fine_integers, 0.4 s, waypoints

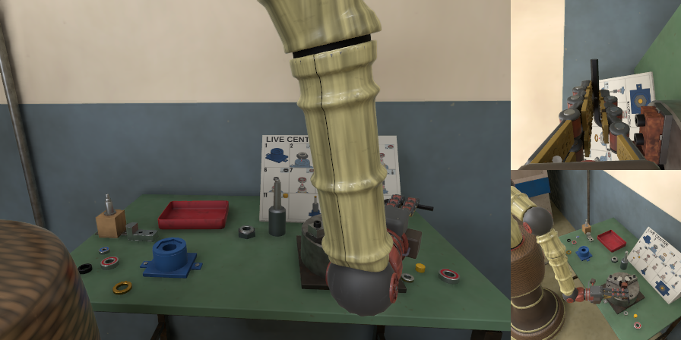R 526 -529 930, 93 -38 1, 1 -1 -100, 7. Base. Camera -81 -373 1168, 93 22 -28, 23 -97 -1
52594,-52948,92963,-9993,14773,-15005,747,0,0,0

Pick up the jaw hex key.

52322,-53480,91094,-9987,14807,-15010,40,6,1,1
